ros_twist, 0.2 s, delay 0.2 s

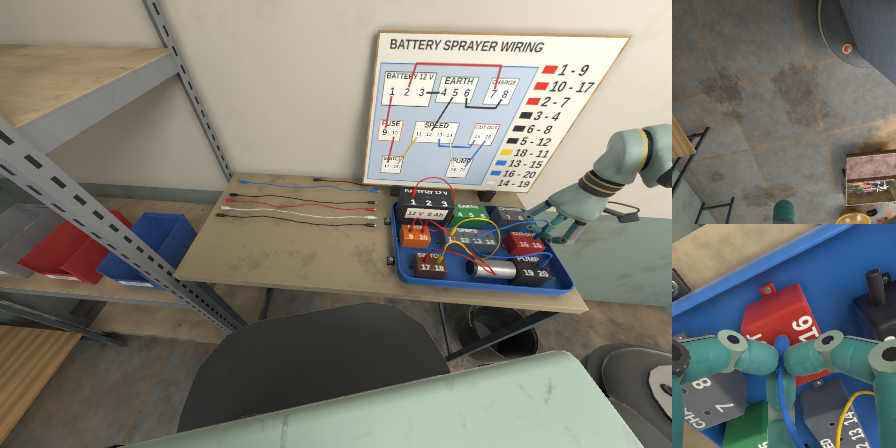R 351 -589 71, -2 8 -100, -34 94 9, 5, tips 0 -13 132, 9 4 132, -9 3 133. L 219 384 326, 0 0 -100, 0 -100 0, 142, tips 0 82 147, 71 -41 147, -71 -41 147. Base. Head -10 50. Camera 98 -12 530, 63 -11 -77, -17 -99 0

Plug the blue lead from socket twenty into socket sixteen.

right_twist: {linear: {x: 0.001, y: -0.001, z: -0.002}, angular: {x: 0.00, y: 0.00, z: 0.00}}
right_gripper: {position: 0.000}
right_thumb: {thumb_x: 0.000, thumb_y: 0.000, thumb_z: 0.000}
right_index: {index_x: 0.000, index_y: 0.000, index_z: 0.000}
right_middle: {middle_x: 0.000, middle_y: 0.000, middle_z: 0.000}
left_twist: {linear: {x: 0.000, y: 0.000, z: 0.000}, angular: {x: 0.00, y: 0.00, z: 0.00}}
left_gripper: {position: 0.142}
left_thumb: {thumb_x: 0.000, thumb_y: 0.000, thumb_z: 0.000}
left_index: {index_x: 0.000, index_y: 0.000, index_z: 0.000}
left_middle: {middle_x: 0.000, middle_y: 0.000, middle_z: 0.000}
cmd_vel: {linear: {x: 0.000, y: 0.000}, angular: {z: 0.00}}
head: {pan: 0.00, tilt: 0.00}
